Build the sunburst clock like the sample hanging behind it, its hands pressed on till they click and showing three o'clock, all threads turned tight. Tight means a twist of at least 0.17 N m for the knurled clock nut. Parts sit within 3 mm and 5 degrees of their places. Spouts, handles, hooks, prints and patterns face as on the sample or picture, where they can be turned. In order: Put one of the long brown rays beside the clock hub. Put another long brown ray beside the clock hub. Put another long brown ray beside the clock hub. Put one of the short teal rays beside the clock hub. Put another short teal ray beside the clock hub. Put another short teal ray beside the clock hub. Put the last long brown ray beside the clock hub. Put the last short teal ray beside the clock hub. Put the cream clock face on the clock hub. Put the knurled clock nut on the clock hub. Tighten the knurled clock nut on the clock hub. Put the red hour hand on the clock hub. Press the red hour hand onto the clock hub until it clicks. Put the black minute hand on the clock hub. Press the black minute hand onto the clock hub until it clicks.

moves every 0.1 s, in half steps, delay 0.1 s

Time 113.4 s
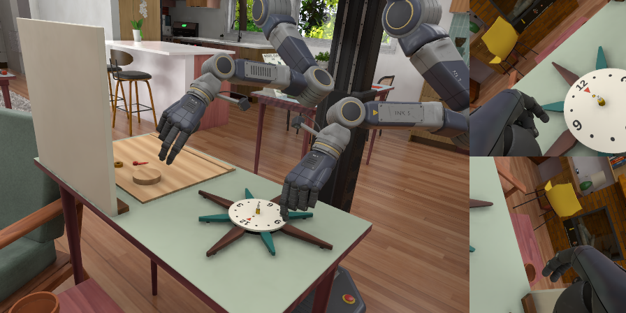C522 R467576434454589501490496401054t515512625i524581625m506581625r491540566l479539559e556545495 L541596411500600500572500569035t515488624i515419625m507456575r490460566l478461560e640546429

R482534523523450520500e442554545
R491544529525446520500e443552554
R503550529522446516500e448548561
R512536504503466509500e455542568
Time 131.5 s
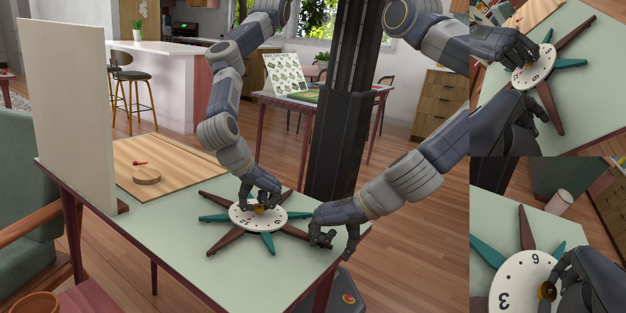C522 R523605423500600500596500527011t517528607i517564608m506545563r490543556l478542550e497526483 L557607394500600500582500442035t515488624i515419625m507456575r490460566l478461560e638522408

R500502502498524500500
R497500504498542500500
R495500505500562500500e439522563
R495502505500582502500
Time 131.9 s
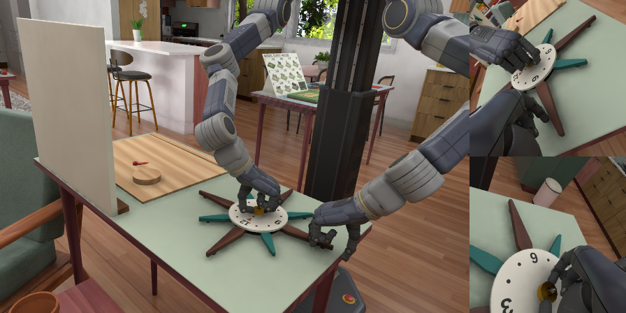C522 R522606423500600500600500502011t516528607i517564608m506545563r490543556l478542550e488530492 L557607394500600500582500442035t515488624i515419625m507456575r490460566l478461560e638522408

R495502505500594500500
R497500506500592500500e459522579
R497502504500584500500
R499502504498578500500e491528555
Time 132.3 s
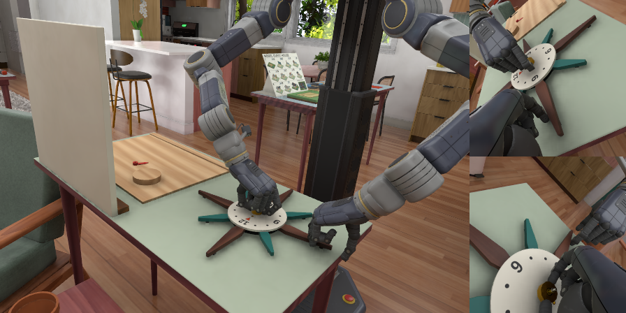C522 R521606424499600501579501439011t516528607i518564608m506545563r490543556l478542550e478535510 L557607395500600500582500442035t515488624i515419625m507456575r490460566l478461560e638522408

R501500506500574500500e517550557
R501500506500572500500
R499502504500574500500
R499500504500578502500t501508496
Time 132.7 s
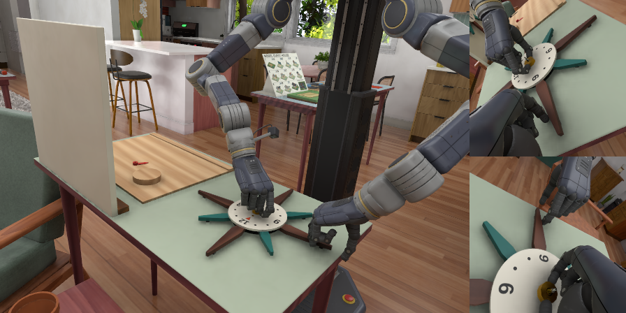C522 R521606424500600500540500409011t516528607i518564608m506545563r490543556l478542550e481543519 L557607394500600500582500442035t515488624i515419625m507456575r490460566l478461560e638522408

R499500504500582502500
R499500504500590502500
R499500506502598502500
R499500508502602502500e554512454
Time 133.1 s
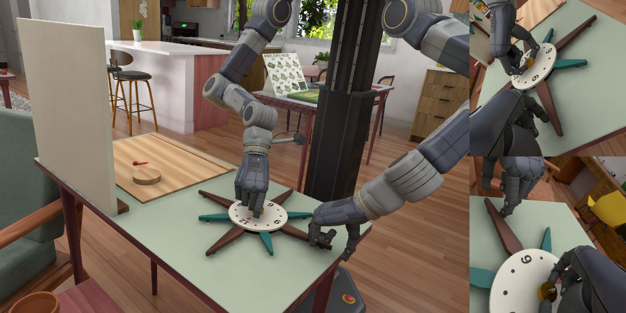C522 R521606424501600500479500402011t516528607i518564608m506545563r490543556l478542550e496555523 L557607395500600500582500442035t515488624i515419625m507456575r490460566l478461560e638522408

R499500508500602502500e539494431
R499500506500602502500e542484418
R501500504502600500500
R503500505502600500500
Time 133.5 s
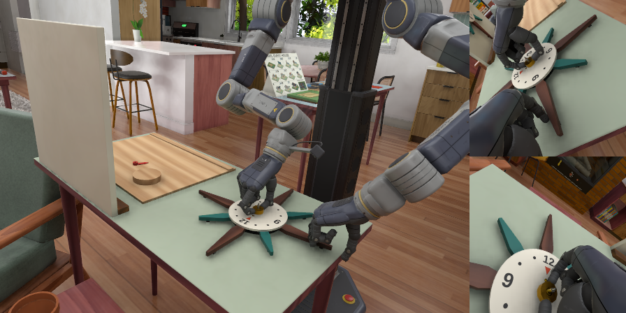C522 R521607425500600499411500453011t516528607i518564608m506545563r490543556l478542550e509554506 L557607394500600500582500442035t515488624i515419625m507456575r490460566l478461560e638523408

R503498505502600500500
R503498505502602500500
R505498505500594500500
R505498505500574500500
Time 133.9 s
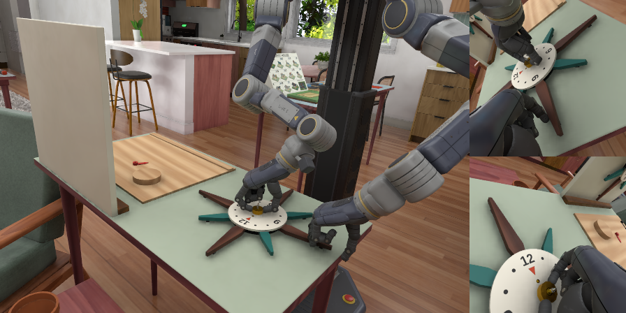C522 R522607425500600499404500528011t516528607i518564608m506545563r490543556l478542550e522545489 L557607394500600500582500442035t515488624i515419625m507456575r490460566l478461560e638522408

R503498505500550500500
R501498504500526500500
hold
R499498504500500498500
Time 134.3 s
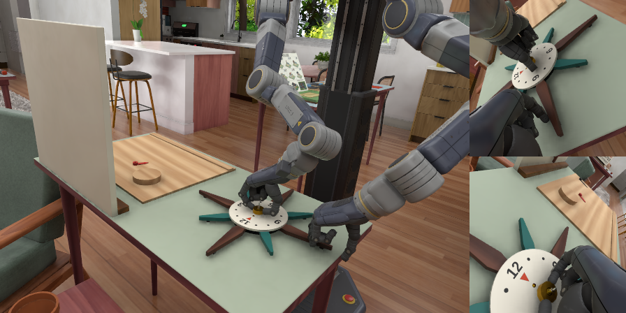C522 R522607425499600500418500557011t517528607i518564608m506545563r490543556l478542550e527540484 L557607394500600500582500442035t515488624i515419625m507456575r490460566l478461560e638522408

hold
hold
R500498502500498500500t500505498i501493497
R502498502500494500500t500501499i500498499
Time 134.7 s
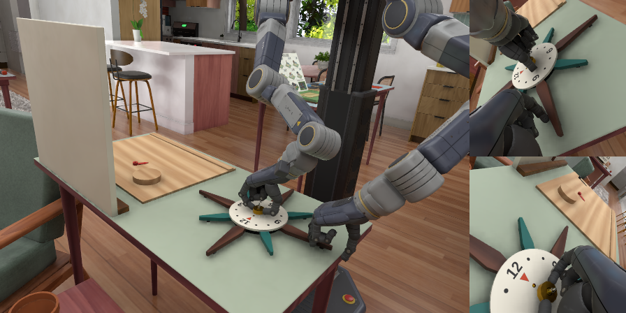C522 R522607425500600500417500556011t517528607i518564608m506545563r490543556l478542550e527540484 L557607394500600500582500442035t515488624i515419625m507456575r490460566l478461560e638522408

R502496502500486500500t500499500i500501500
R499496504500474500500t500497500i500502500e479516515
R497494504498454500500t499496501i500503500
R497494504498432500500t499494500i499506500m500500501r500499501l500500501
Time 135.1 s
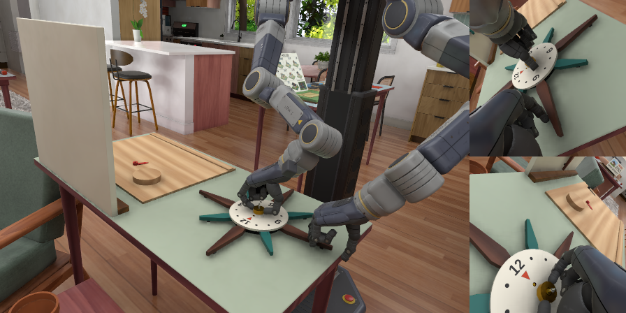C522 R522606425500600500407500537015t517525607i517567608m506545563r490543556l478542550e522544488 L557607394500600500582500442035t515488624i515419625m507456575r490460566l478461560e638523408

R497494504500414500500m500499505r500498504l500498504
R497494504500400500500t500498499m500500506l501497504
R498496502500394500500m500500506r500499506l501499503e438534581
R500498500500394500500m500500506l501500502
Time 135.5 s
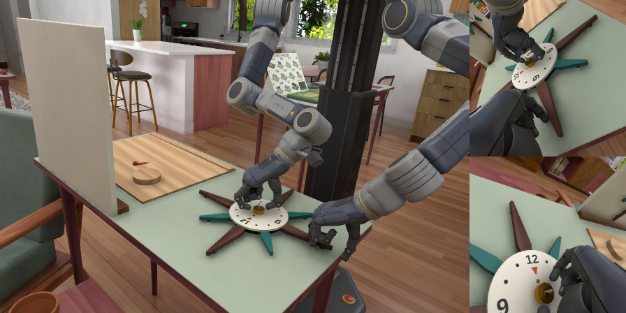C522 R522605425500600500406500465022t516521607i517572608m506544569r490541560l478539554e510553504 L557607395500600500582500442035t515488624i515419625m507456575r490460566l478461560e638523408

R502498500500394500500m500499505r500500502l500500502e452522585
R500498502498394500500r500500502
R498498502498394500500m500500502r500500502l500500502e455502568
R498498500498396500500r500500502
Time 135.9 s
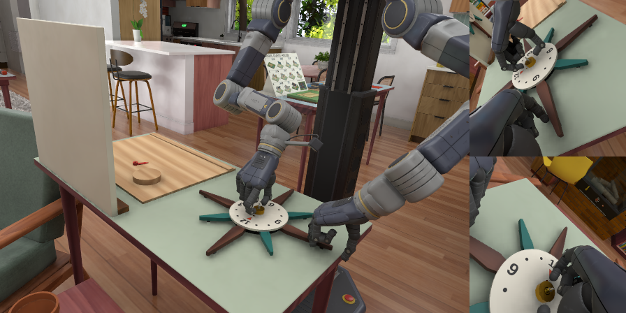C522 R522605425500600500461500408021t516521606i517572608m506543574r490541564l478539557e500557522 L557607395500600500582500442035t515488624i515419625m507456575r490460566l478461560e638522408

R498500500500404500500r500500502l501500502e431466513
R496500499500412500500
R496500499500418498500r500499501
R496500501502422498500l500500501
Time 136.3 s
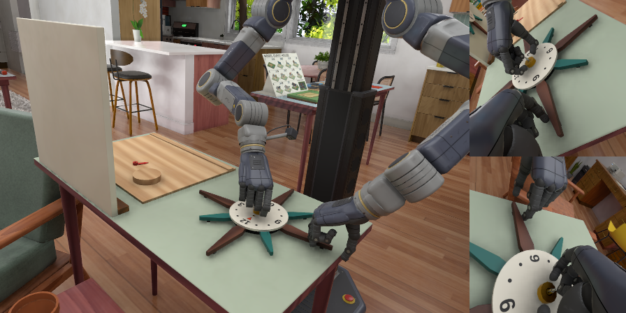C522 R523605425500600500530500404021t516521606i517572608m506544574r490541566l479539559e485547522 L557607394500600500582500442035t515488624i515419625m507456575r490460566l478461560e638523408

R494500501502424500500
R496500497500424498500
R498500498500422498500
R502502498500422498500
